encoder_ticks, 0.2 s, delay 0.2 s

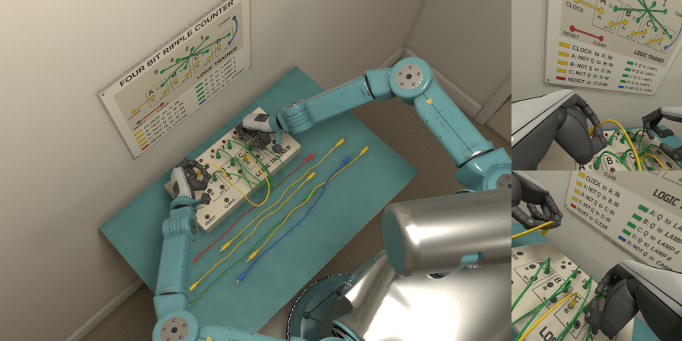R joints 98 20 -122 80 60 -29 79, 599 -56 113, -3 24 -97, 98 19 1, 4, tips 17 33 107, 18 61 108, 7 43 74. L joints 79 40 -101 80 100 -3 48, 617 99 157, 7 -83 -55, -100 -7 -2, 0, tips 18 -38 105, 19 -53 107, 7 -44 63. Torso joints 339. Base. Camera 151 345 1387, 27 -26 -93, -69 -73 0
3162,2281,660,2955,2726,1718,2952,4,17,33,107,18,61,108,7,43,74,2951,2506,903,2957,3183,2018,2591,0,18,-38,105,19,-53,107,7,-44,63,339,0,0,2048

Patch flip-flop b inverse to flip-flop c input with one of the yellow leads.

3167,2356,656,2944,2905,1808,2758,4,17,34,106,18,61,108,7,43,74,3162,2394,547,3031,3532,2273,2498,0,19,-44,103,20,-49,105,7,-44,63,339,0,0,2048
